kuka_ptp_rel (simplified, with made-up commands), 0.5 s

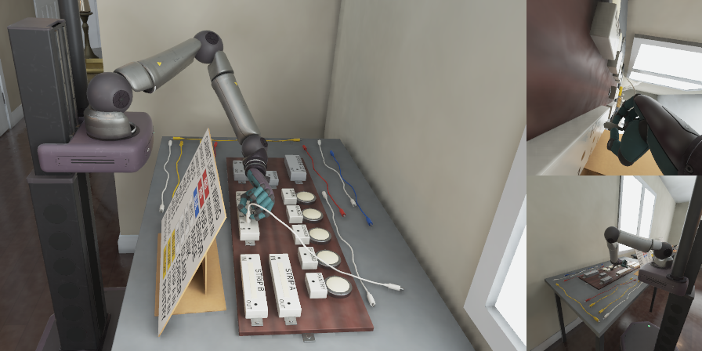R joints -42 76 -48 105 -30 38 69, 421 -189 855, -58 -64 -51, 71 -70 7, 0, tips 16 36 106, 18 56 109, 7 45 63, -10 43 56, -22 42 51. Torso joints 707. Base. Camera 322 -1207 1510, 12 88 -46, 99 -10 6

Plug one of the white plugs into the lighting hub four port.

PTP_REL {A1 -0.16, A2 -0.34, A3 -0.34, A4 0.20, A5 -0.04, A6 0.36, A7 -0.15}
SET_thumb({thumb_x -4.6, thumb_y -19.6, thumb_z 13.1})
SET_index({index_x -4.9, index_y 19.5, index_z 15.5})
